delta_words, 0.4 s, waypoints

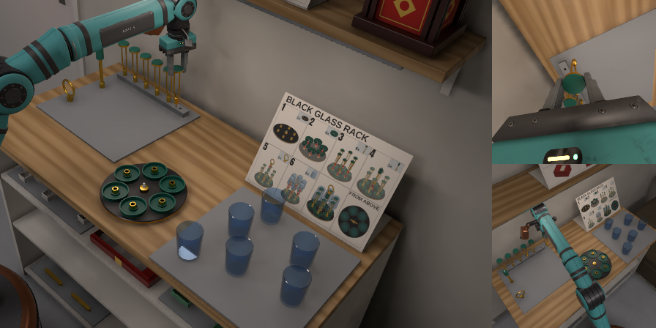R -132 848 1489, 0 100 0, -77 0 -64, 38. Base. Camera 1064, 7 63 77, 99 -11 0

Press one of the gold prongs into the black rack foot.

R left 26 up 15 near 163 cw 1 close 38 B500500500
